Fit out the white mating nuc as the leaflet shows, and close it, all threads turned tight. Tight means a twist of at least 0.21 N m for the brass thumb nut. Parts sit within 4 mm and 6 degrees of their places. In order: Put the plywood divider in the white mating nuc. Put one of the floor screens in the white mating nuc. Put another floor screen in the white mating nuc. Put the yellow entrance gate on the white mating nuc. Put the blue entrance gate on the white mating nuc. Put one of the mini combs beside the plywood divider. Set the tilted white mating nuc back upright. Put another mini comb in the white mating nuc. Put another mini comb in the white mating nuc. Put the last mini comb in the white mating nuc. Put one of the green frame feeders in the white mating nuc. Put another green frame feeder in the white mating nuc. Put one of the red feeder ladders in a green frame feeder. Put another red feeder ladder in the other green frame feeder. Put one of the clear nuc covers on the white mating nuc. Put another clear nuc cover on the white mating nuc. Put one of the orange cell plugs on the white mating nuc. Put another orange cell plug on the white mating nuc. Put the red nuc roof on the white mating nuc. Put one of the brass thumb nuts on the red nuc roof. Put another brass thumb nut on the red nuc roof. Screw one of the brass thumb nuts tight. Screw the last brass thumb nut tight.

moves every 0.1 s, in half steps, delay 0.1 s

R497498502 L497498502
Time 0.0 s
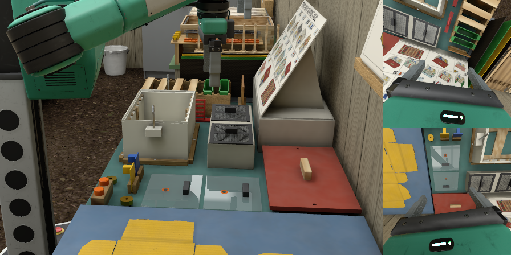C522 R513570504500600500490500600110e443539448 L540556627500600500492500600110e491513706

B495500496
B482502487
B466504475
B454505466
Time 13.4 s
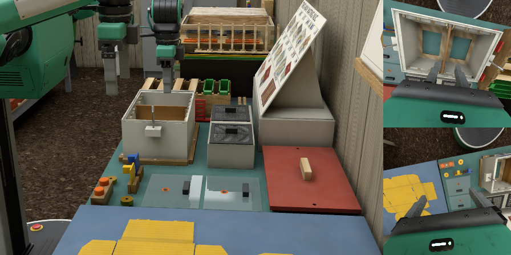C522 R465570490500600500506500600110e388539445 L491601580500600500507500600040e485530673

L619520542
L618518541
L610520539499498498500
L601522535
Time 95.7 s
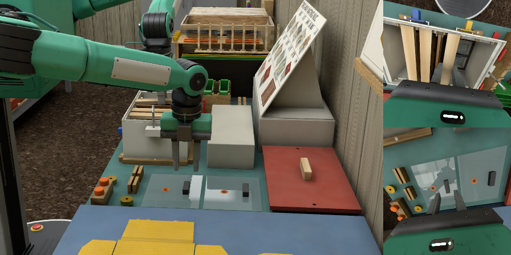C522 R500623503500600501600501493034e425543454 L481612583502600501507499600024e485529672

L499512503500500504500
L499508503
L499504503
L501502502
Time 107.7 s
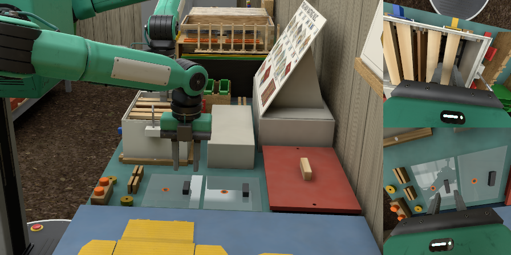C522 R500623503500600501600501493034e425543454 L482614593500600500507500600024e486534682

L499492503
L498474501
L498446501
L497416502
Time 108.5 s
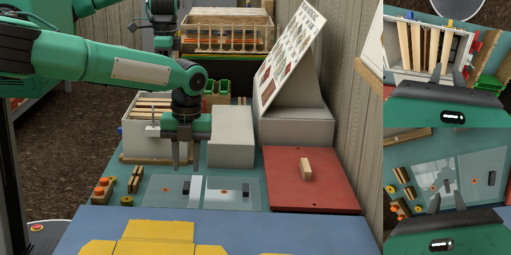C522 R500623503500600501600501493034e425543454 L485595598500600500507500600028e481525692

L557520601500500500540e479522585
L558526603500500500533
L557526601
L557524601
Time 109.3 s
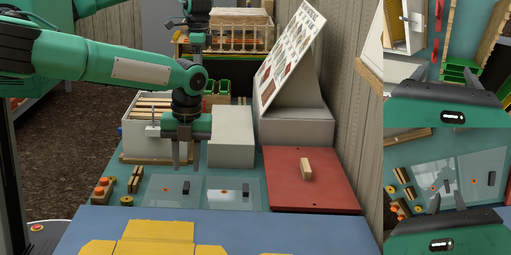C522 R500623503500600501600501493034e425543454 L509604640500600500507500600089e469535725

L535526561
L517522532
L503514510
hold
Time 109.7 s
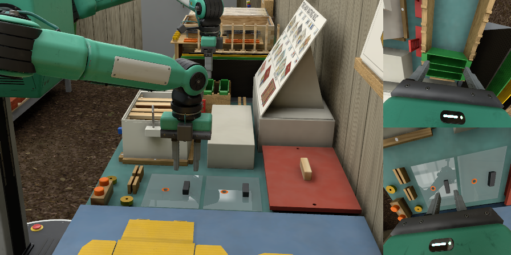C522 R500623503499600501600501493034e425543454 L515609650500600500508500600089e467539729

hold
hold
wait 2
L499498498
hold
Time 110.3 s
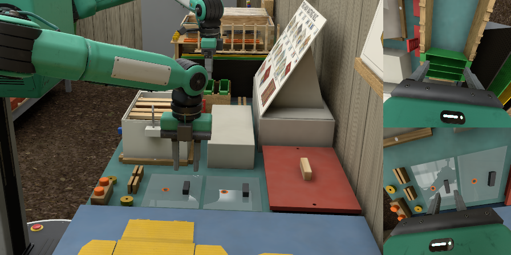C522 R500623503499600501600501493034e425543454 L516610650500600500507500600089e467539729

hold
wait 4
L497512499
L497528499
L496546500
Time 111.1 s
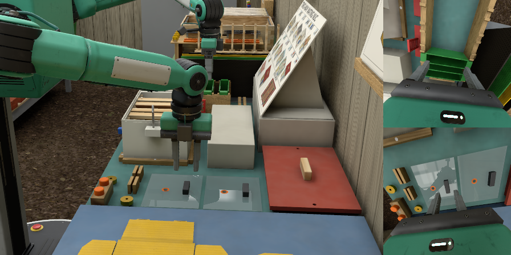C522 R500623503500600501600501493034e425543454 L515611650500600500507500600089e467540728

L498550501
L498540501
L498524501500500500517
hold
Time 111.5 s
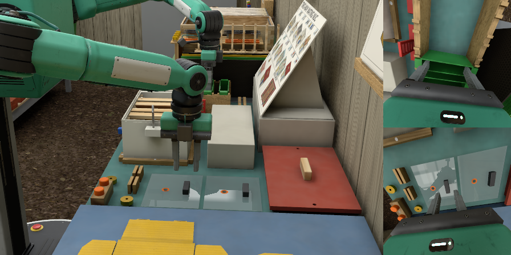C522 R500623503499600501600501493034e425543454 L515621650500600500507500600089e468544728

hold
L498498501
hold
hold
L498480501
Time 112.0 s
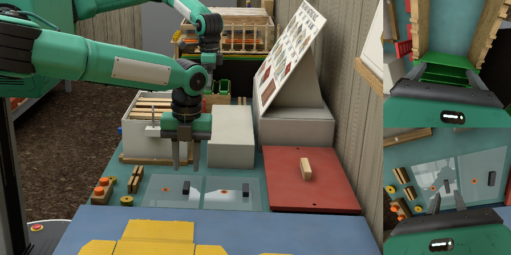C522 R500623503499600501600501493034e425543454 L515622650500600500507500600103e468544728

L498458501e496476500
L498422501
L497394499500498500500
L497376499500492500500
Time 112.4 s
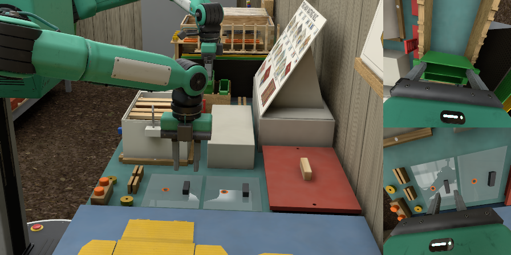C522 R500623503499600501600501493034e425543454 L515607650500600500507500600103e466538729

L499374498500482500500e490448495
L495374489500472500500e492438484
L487382471500466500500
L476406437500460500500
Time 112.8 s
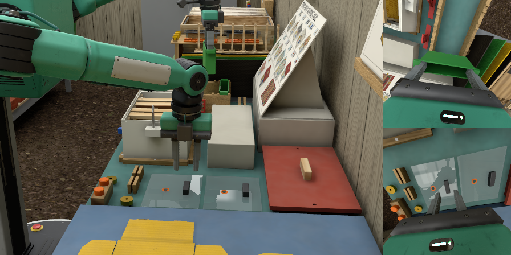C522 R500623503499600501600501493034e425543454 L514581647500600500489500599103e464525726

L467434410500454500500
L460472391500450500500e530458423
L456498384500448500500e532464415
L454514383498446501500e534472409
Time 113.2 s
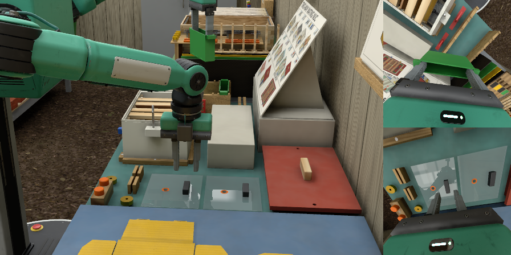C522 R500623503499600501600501493034e425543454 L507574625500600501454499589103e470516711

L457516383497444499500e531476404
L457516383499442498500e525476398
L456516384500442500500e522478393
L456516384498444501500e517482389
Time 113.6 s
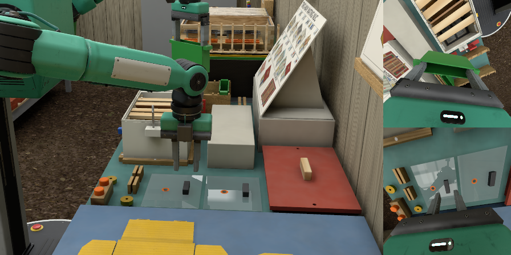C522 R500623503499600501600501493034e425543454 L498577600500600501422499563103e475510690

L456516384497448499500e510484386
L456518384497450499500e505488385
L456516384497452499500e498492382
L456518384498456501500e494500382
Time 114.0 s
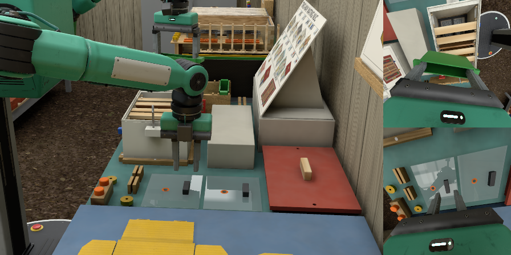C522 R500623503499600501600501493034e425543454 L489581575500600500405500530103e476507665

L458522388500462500500
L463534401500472500500
L469542418497482499500
L481536453497490499500
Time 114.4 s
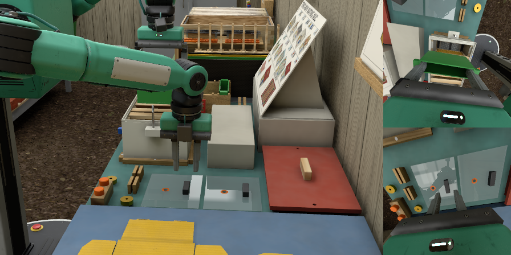C522 R500624503500600501600501493034e425543454 L481589553499600501400499509103e474510643

L492524484
L497510499
hold
hold
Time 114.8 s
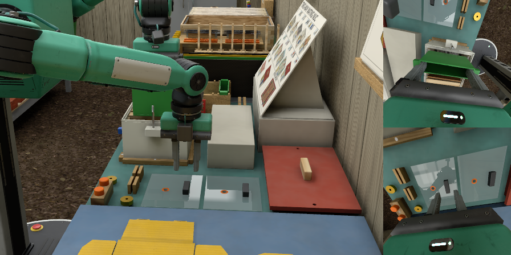C522 R500623503499600501600501493034e425543455 L480592551500600500400500507103e474511640

hold
hold
hold
L499498505
hold
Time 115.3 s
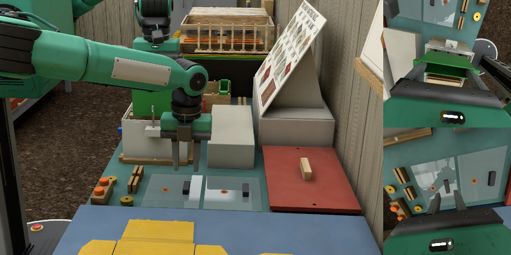C522 R500623503499600501600501493034e425543454 L480592551500600500400500507103e474511641

hold
hold
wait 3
L494508501
L491522501501502497500
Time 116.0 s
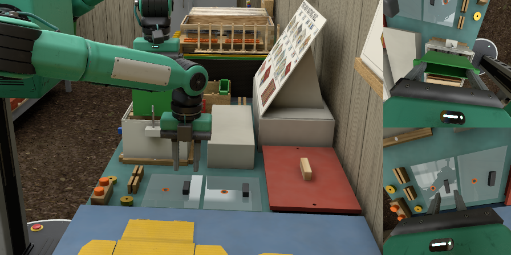C522 R500623503499600501600501493034e425543454 L480593551500600500400500507103e474512641

L491544501500502496500
L496558500499500491500e501514483
L499562503499500491500e502516480
L499558503500500493500e502518480
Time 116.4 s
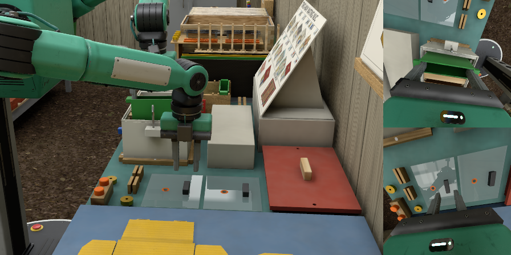C522 R500623503499600501600501493034e425543454 L479604551505600500400505508103e475514637

L499546503
L497532502499500498500
L493516504
L489506505
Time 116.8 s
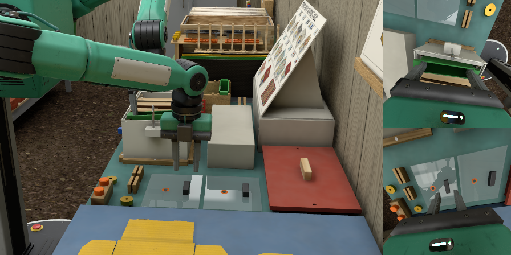C522 R500624503499600501600501493034e425543454 L479612551506600500400506508103e475517635

L492504502500500507500
L496508500500500512500
L498512501501500509500
L499512503500500504500
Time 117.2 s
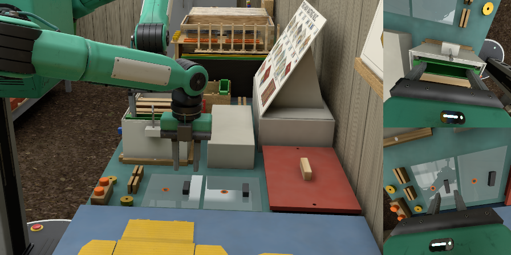C522 R500624503499600501600501493034e425543454 L478614551501600500400501508103e477520636

L499508503
L499504503
hold
hold
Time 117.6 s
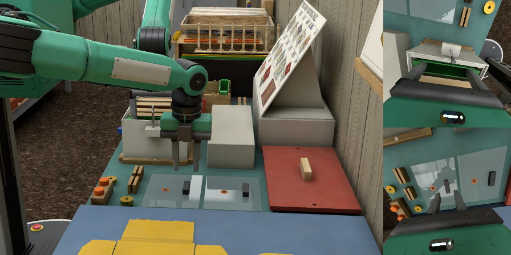C522 R500623503500600501600501493034e425543454 L478616551500600500400500508103e477522636

hold
L498498501500500500490
hold
hold
hold
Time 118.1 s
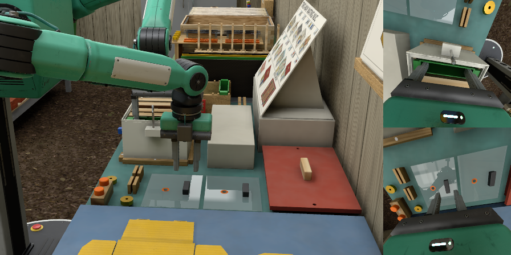C522 R500623503499600501600501493034e425543454 L479616551500600500400500508093e477522636

L499488503
L499470503
L499440505500506500500
L503408512500516500500
L517414539500526500500
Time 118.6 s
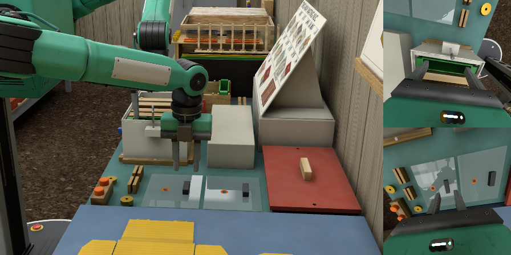C522 R500624503499600501600501493034e425543454 L479607551500600500401500511093e477517639

L539456579500536500500
L555496609500544500496e525506602
L559508621500550500500e523514610
L557508620500556500500e518520611
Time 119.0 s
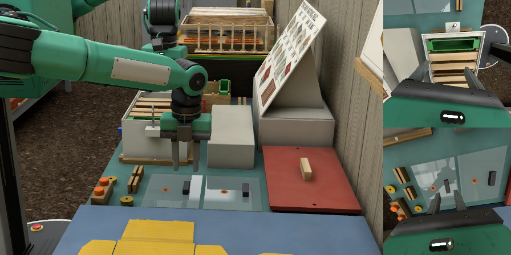C522 R500623503499600501600501493034e425543455 L488600568500600500408500538089e480516660

L554508617500558500500
L554508617500560500500
L557510617502562499500
L557510617502562499500e492528598
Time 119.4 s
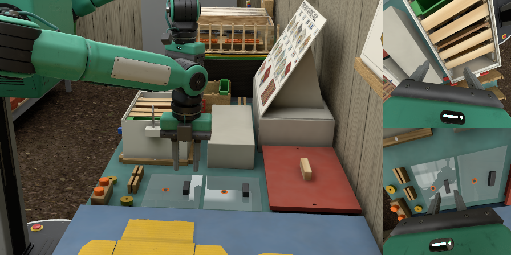C522 R500623503500600501600501493034e425543454 L500602593500600499432500573089e482522684

L556510616502562499500e487528594
L554508617500560500500e484530589
L555508618500556500500e480532587
L557508617502552499500e476530580
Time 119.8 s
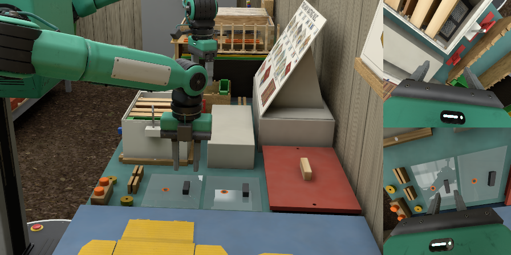C522 R500623503500600501600501493034e425543454 L512604617500600499470500595089e478527705

L557508617502546499500e475528571
L555508614502538499500e475524562
L549512604500530500500e477522551
L536516579500520500500
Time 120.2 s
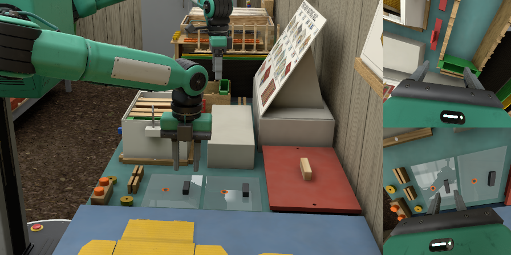C522 R500623503500600501600501493034e425543454 L524606641500600500501500600089e472533719

L519518542
L506514513
hold
hold
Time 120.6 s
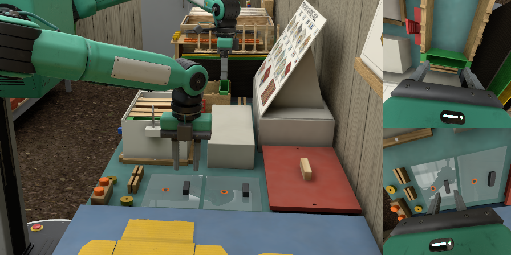C522 R500623503499600501600501493034e425543454 L528609649500600499507501600089e471535721

hold
hold
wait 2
L497500499
hold
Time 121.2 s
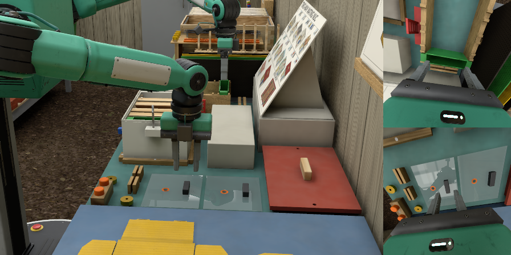C522 R500623503499600501600501493034e425543454 L528609649500600500507500600089e471535721

hold
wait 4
L498512501
L498528501502500499500
L497546499
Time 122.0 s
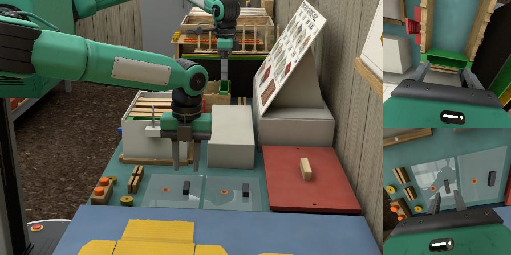C522 R500623503500600501600501493034e425543454 L528611649500600500507500600089e472536721

L499552498
L498542501
L498524501499500498517
hold
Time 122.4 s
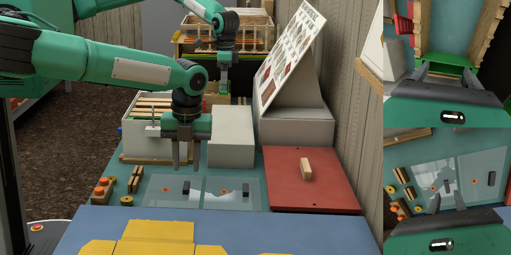C522 R500623503499600501600501493034e425543454 L528621649500600500507500600089e473540720

hold
L498498501
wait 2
L498480501
L498454501
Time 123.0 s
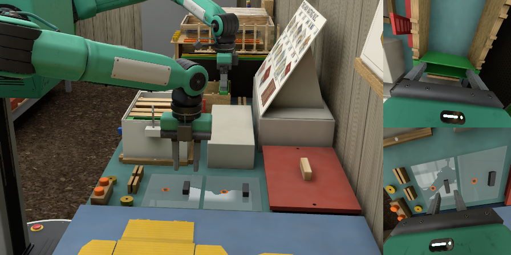C522 R500623503499600501600501493034e425543454 L528621649500600500507500600103e473540720

L498416501e491462501
L498388501500498500500e489448497
L498372501500486500500e486444497
L495370499500472500500e485446495
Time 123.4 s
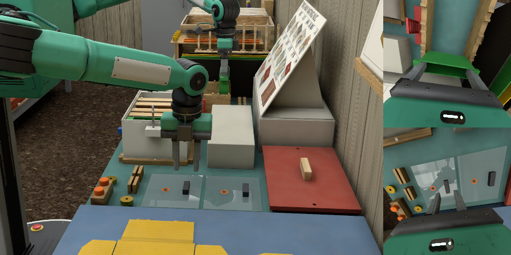C522 R500623503499600501600501493034e425543454 L528603649500600500505500600103e470530721

L478388479500456500500e489446486
L456412454498442501500e494448475
L433448428498432501500e499454468
L417474413500426500500e505456457
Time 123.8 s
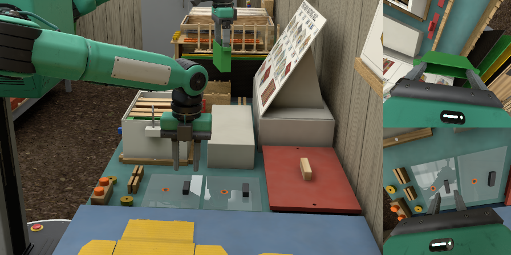C522 R500623503499600501600501493034e425543454 L522581642500600500470500595103e467519718

L408490406501422502500e508456448
L407490404498420501500e507452442
L410490405498420501500e504450434
L408490406500424500500e502450426
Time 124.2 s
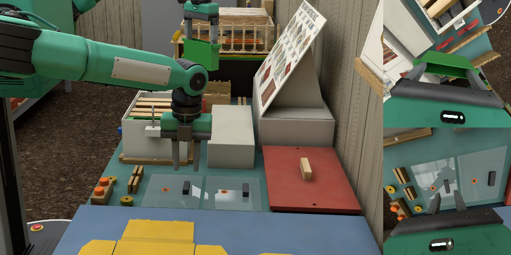C522 R500623503499600501600501493034e425543454 L503579622500600500423500564103e468508706

L408492406500430500500e500450418
L414502412498436501500e500456418
L442542439498448501500e508482437
L473578474498464501500e519510458
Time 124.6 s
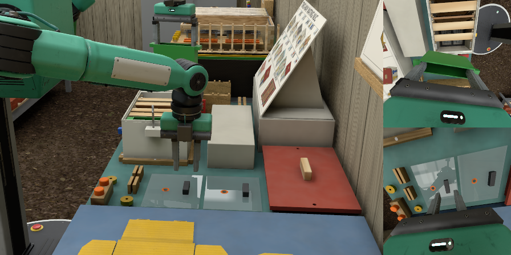C522 R500623503500600501600501493034e425543454 L485579603500600501402500520103e468499689

L493570497498480501500e520522479
L498540504
L497514502
hold
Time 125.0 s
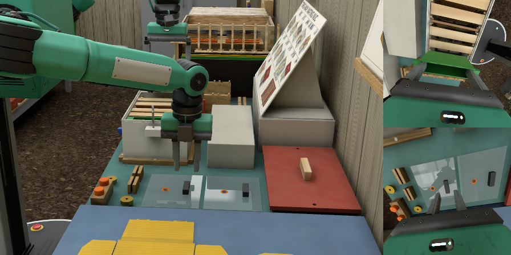C522 R500624503499600501600501493034e425543454 L484592602499600501400499507103e471502687

L498498501
hold
hold
hold
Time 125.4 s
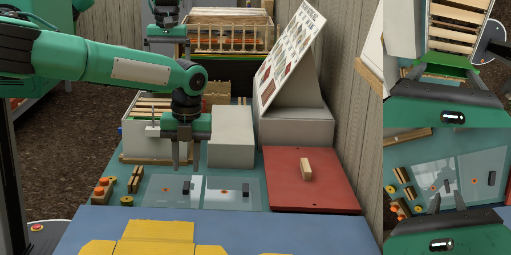C522 R500623503500600501600501493034e425543454 L484592601500600501400500508103e471502687

L498496504
hold
hold
L499498503
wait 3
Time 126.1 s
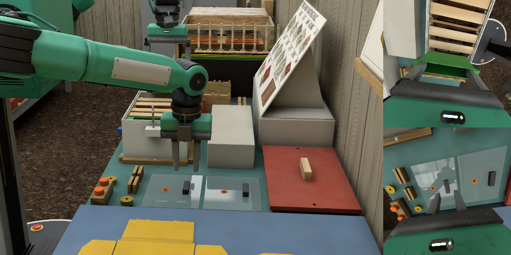C522 R500623503499600501600501493034e425543454 L484592602500600501400500508103e471502687

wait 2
L492510502501500497500
L488524503
L489544502500498496500
L495558503499498494500
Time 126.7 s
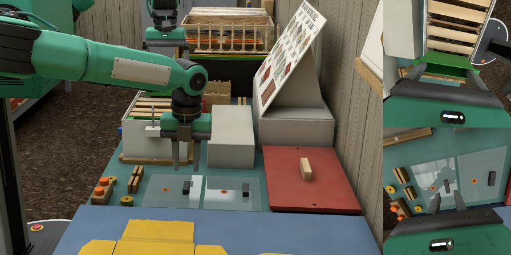C522 R500623503500600501600501493034e425543454 L483597602502600501400502507103e472503685

L499564503499500491500
L499560503499500491500e515514475
L498546501e513512478
L497532502e511514487
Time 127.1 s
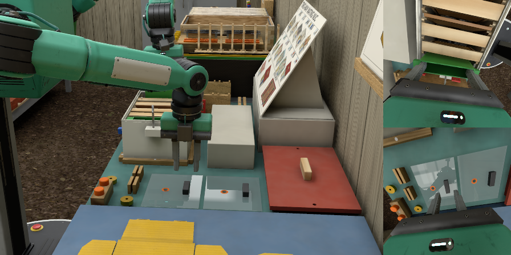C522 R500623503499600501600501493034e425543454 L483610602507600500400507507103e475506681

L493516504
L490504503
L491504501500502507500
L496510500500502512500
